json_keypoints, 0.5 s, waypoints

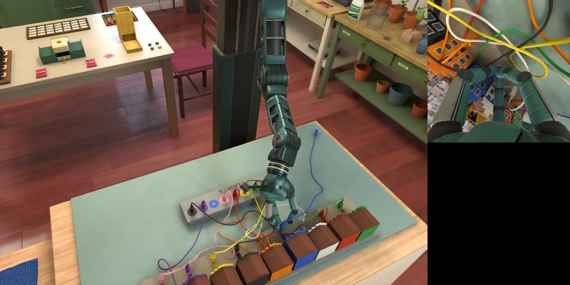R 664 -246 901, 48 -5 -88, -37 90 -25, 2, tips 0 -13 152, 1 1 149, -12 7 152. Base. Camera 1037 -615 1708, -66 28 -70, 39 92 0
{"arm": {"points": [606.4, -240.0, 1006.3, 668.0, -255.8, 903.9, 659.8, -235.9, 898.4], "thumb": [0.0, -13.2, 151.8], "index": [1.1, 0.6, 149.1], "middle": [-11.8, 6.8, 152.0]}, "base": [0.0, 0.0, 0.000]}

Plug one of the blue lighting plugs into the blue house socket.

{"arm": {"points": [609.0, -239.7, 1000.5, 669.8, -254.6, 897.6, 662.5, -236.6, 892.7], "thumb": [0.0, -0.8, 145.3], "index": [-10.8, -6.3, 140.2], "middle": [5.2, -3.2, 141.0]}, "base": [0.1, 0.0, 0.000]}
